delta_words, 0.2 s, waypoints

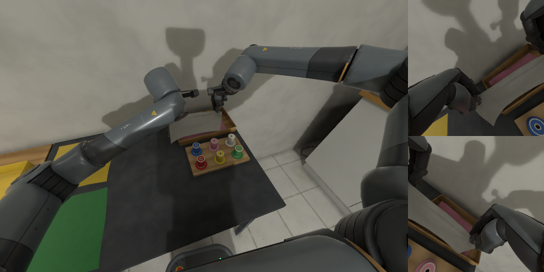R 56 397 516, 0 100 -1, -31 1 95, 0, tips 18 38 122, 24 50 123, 6 43 122, -14 43 56. L -127 392 456, -1 100 -1, 30 -1 -95, 0, tips 18 -45 121, 24 -57 125, 6 -53 123, -14 -43 57. Base. Head -12 48. Camera 554, 0 74 67, 100 0 0

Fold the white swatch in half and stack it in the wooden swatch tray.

R right 46 down 1 away 11 tipaway 0t503526487i499488494m500490493r500500500 L right 46 down 1 away 11 tipaway 0t503476488i498518492m500511493r500500500 B500500500 E500500
